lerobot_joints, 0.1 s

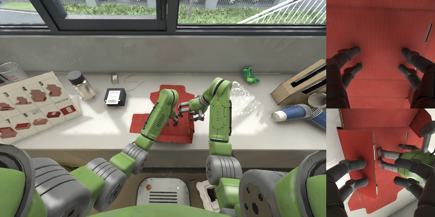R joints 4 -21 70 67 146 151 38, 465 -117 129, 3 43 -90, 3 90 43, 46, tips 19 -31 130, 18 31 131, -18 31 131, -18 -31 131. L joints -28 17 9 84 125 141 62, 483 -19 18, 1 0 -100, 3 100 0, 73, tips 18 44 146, 18 -45 146, -18 -44 147, -18 44 147. Torso joints 705. Base. Head 1 56. Camera 99 2 740, 56 1 -83, 2 -100 0
{"right_j1.pos": 4.2, "right_j2.pos": -20.9, "right_j3.pos": 70.4, "right_j4.pos": 66.7, "right_j5.pos": 145.8, "right_j6.pos": 150.7, "right_j7.pos": 37.7, "right_grip.pos": 36, "right_thumb_x.pos": 18.5, "right_thumb_y.pos": -31.2, "right_thumb_z.pos": 130.4, "right_index_x.pos": 18.4, "right_index_y.pos": 30.8, "right_index_z.pos": 131.1, "right_middle_x.pos": -18.4, "right_middle_y.pos": 31.2, "right_middle_z.pos": 130.9, "right_ring_x.pos": -18.4, "right_ring_y.pos": -31.2, "right_ring_z.pos": 130.7, "left_j1.pos": -28.3, "left_j2.pos": 17.1, "left_j3.pos": 9.4, "left_j4.pos": 83.8, "left_j5.pos": 125.1, "left_j6.pos": 141.2, "left_j7.pos": 61.6, "left_grip.pos": 58, "left_thumb_x.pos": 18.0, "left_thumb_y.pos": 44.5, "left_thumb_z.pos": 146.4, "left_index_x.pos": 18.4, "left_index_y.pos": -44.6, "left_index_z.pos": 146.5, "left_middle_x.pos": -18.4, "left_middle_y.pos": -44.4, "left_middle_z.pos": 146.7, "left_ring_x.pos": -18.4, "left_ring_y.pos": 44.2, "left_ring_z.pos": 146.6, "t1.pos": 705.3, "forward.pos": 0.0, "left.pos": 0.0, "turn_left.pos": 0.0, "pan.pos": 1.0, "tilt.pos": 56.1}

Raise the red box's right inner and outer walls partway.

{"right_j1.pos": 7.4, "right_j2.pos": -24.0, "right_j3.pos": 69.8, "right_j4.pos": 75.7, "right_j5.pos": 149.8, "right_j6.pos": 146.1, "right_j7.pos": 41.1, "right_grip.pos": 36, "right_thumb_x.pos": 18.5, "right_thumb_y.pos": -30.8, "right_thumb_z.pos": 130.4, "right_index_x.pos": 18.4, "right_index_y.pos": 30.7, "right_index_z.pos": 131.2, "right_middle_x.pos": -18.4, "right_middle_y.pos": 31.4, "right_middle_z.pos": 131.0, "right_ring_x.pos": -18.4, "right_ring_y.pos": -30.7, "right_ring_z.pos": 131.1, "left_j1.pos": -28.2, "left_j2.pos": 17.4, "left_j3.pos": 7.9, "left_j4.pos": 83.1, "left_j5.pos": 127.3, "left_j6.pos": 138.4, "left_j7.pos": 63.4, "left_grip.pos": 64, "left_thumb_x.pos": 18.0, "left_thumb_y.pos": 44.5, "left_thumb_z.pos": 146.4, "left_index_x.pos": 18.4, "left_index_y.pos": -51.8, "left_index_z.pos": 147.5, "left_middle_x.pos": -18.4, "left_middle_y.pos": -44.1, "left_middle_z.pos": 146.8, "left_ring_x.pos": -18.4, "left_ring_y.pos": 37.2, "left_ring_z.pos": 148.0, "t1.pos": 704.3, "forward.pos": 0.0, "left.pos": 0.0, "turn_left.pos": 0.0, "pan.pos": 1.0, "tilt.pos": 56.1}
